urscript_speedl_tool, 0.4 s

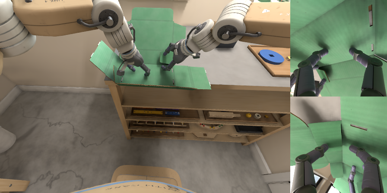R 93 348 492, -39 74 55, -17 53 -83, 49, tips 0 -33 146, 0 33 147. L -26 372 436, 21 91 36, -87 0 50, 50, tips 0 33 146, 0 -33 146. Base. Head 3 52. Camera 391, 0 79 61, 100 0 0

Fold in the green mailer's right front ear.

speedl(in_tool([0.119, -0.007, -0.144, 0.04, 0.25, -0.10]), a=5) # right
rq_move(154) # right
set_thumb([0.000, -0.003, -0.003]) # right
set_index([0.000, 0.000, 0.000]) # right
speedl(in_tool([0.000, 0.000, -0.001, 0.00, 0.00, 0.00]), a=5) # left
rq_move(150) # left
set_thumb([0.000, 0.000, 0.000]) # left
set_index([0.000, 0.000, 0.000]) # left
set_base([0.000, 0.000, 0.000])
set_head([0.00, 0.00])
